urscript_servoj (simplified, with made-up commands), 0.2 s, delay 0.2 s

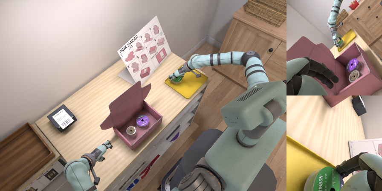R joints 55 72 -69 89 105 -34 -36, 542 -312 43, 23 -13 -97, 50 86 0, 72, tips 12 -4 104, 18 82 106, 3 78 105. L joints 20 73 -2 94 150 -94 -36, 432 362 203, 7 -25 -97, -24 94 -26, 47, tips 13 -10 105, 18 -69 105, 4 -70 105. Torso joints 273. Base. Camera 102 430 1131, 39 -37 -84, -71 -70 -2
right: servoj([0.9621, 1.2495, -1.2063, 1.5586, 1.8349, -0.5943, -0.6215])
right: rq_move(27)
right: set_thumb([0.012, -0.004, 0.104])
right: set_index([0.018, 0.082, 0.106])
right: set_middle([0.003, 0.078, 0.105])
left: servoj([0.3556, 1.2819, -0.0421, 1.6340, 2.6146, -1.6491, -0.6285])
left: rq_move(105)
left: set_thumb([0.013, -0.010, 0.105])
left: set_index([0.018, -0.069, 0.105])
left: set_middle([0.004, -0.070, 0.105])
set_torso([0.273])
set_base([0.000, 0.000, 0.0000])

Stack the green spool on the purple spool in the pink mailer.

right: servoj([1.1123, 1.3645, -1.2140, 1.8061, 1.7249, -0.7138, -0.2683])
right: rq_move(75)
right: set_thumb([0.014, 0.020, 0.105])
right: set_index([0.017, 0.073, 0.108])
right: set_middle([0.003, 0.071, 0.105])
left: servoj([0.3560, 1.2815, -0.0427, 1.6329, 2.6145, -1.6496, -0.6289])
left: rq_move(103)
left: set_thumb([0.013, -0.009, 0.105])
left: set_index([0.018, -0.070, 0.105])
left: set_middle([0.004, -0.069, 0.105])
set_base([0.000, 0.000, 0.0001])
